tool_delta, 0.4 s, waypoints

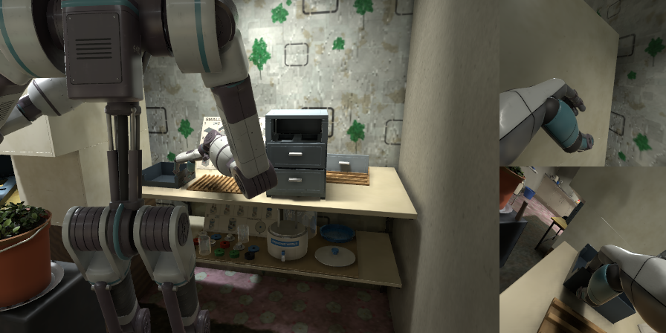R -320 467 1494, -25 95 20, -93 -29 21, 0, tips 22 49 153, 30 67 154, 6 67 154. L -560 37 1517, 15 60 78, 70 49 -51, 56, tips 22 -20 153, 30 -96 155, 6 -96 154. Base. Camera 1253, -1 27 96, 100 3 0

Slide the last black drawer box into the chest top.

R513492451500499500500t502515495i500491496m500493497 L500500500500500500501t500500500m500500501 B500500500
